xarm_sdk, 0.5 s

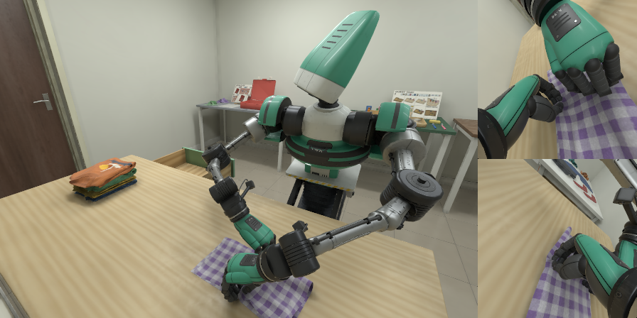R 517 -26 795, 0 8 -100, 5 100 8, 0, tips 16 45 122, 21 57 125, 4 56 125, -13 53 122, -28 55 110. L 625 -22 794, 0 -8 -100, -6 100 -8, 0, tips 16 -43 121, 21 -58 125, 5 -59 124, -13 -55 121, -28 -57 109. Base. Camera 940 172 1286, -78 -50 -38, -54 84 -1
right.set_servo_cartesian([517.0, -26.0, 795.2, 175.4, -0.2, 176.9])
right.set_gripper_position(0)
right.move_thumb(15.7, 45.2, 121.7)
right.move_index(20.9, 57.4, 125.2)
right.move_middle(3.6, 56.4, 124.6)
right.move_ring(-12.7, 53.0, 122.0)
right.move_little(-28.1, 54.8, 109.7)
left.set_servo_cartesian([624.7, -21.9, 794.5, -175.6, -0.2, -176.4])
left.set_gripper_position(3)
left.move_thumb(16.4, -42.8, 121.4)
left.move_index(21.2, -57.7, 124.7)
left.move_middle(4.6, -58.7, 124.4)
left.move_ring(-12.8, -54.6, 121.4)
left.move_little(-27.9, -56.8, 109.2)
base.move(0.0, 0.0, 0.0)

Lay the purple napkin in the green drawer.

right.set_servo_cartesian([517.4, -25.3, 814.4, 176.0, -0.2, 176.9])
right.move_thumb(16.7, 55.1, 117.6)
right.move_index(20.1, 47.2, 121.8)
right.move_middle(4.4, 51.4, 122.8)
right.move_ring(-12.7, 52.1, 121.9)
right.move_little(-27.1, 53.7, 109.7)
left.set_servo_cartesian([625.1, -22.2, 812.0, -176.3, -0.2, -176.4])
left.set_gripper_position(0)
left.move_thumb(16.5, -53.2, 118.0)
left.move_index(20.6, -49.5, 121.8)
left.move_middle(4.4, -54.3, 123.1)
left.move_ring(-12.8, -54.1, 121.4)
left.move_little(-27.9, -55.8, 109.2)
base.move(-0.1, 0.2, 0.0)
